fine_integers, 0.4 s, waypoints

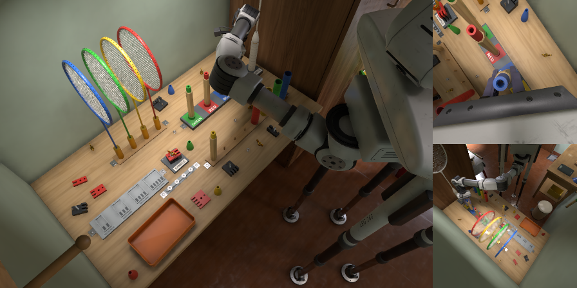R 545 -494 188, 41 17 -90, 39 -92 0, 23. Base. Camera 574 429 1092, 0 -52 -85, -100 0 0
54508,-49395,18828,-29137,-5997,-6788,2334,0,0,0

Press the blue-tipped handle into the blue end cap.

54614,-49406,14824,-29150,-5990,-6670,1257,-15,12,2
